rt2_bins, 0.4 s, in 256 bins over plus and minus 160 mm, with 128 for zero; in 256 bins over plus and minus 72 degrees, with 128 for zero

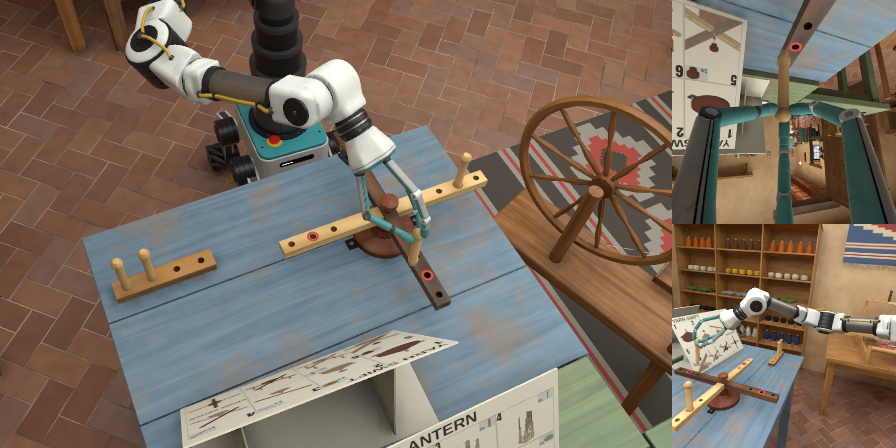R 864 -47 218, 74 29 -61, -3 92 40, 16, tips 0 -15 198, 11 7 198, -12 7 198. Base. Camera 1384 -469 1187, -50 25 -83, 38 92 5

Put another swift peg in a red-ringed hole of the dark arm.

0 135 141 116 128 128 128 253 128 128 128 128 128 128 128 128 128 128 128 128
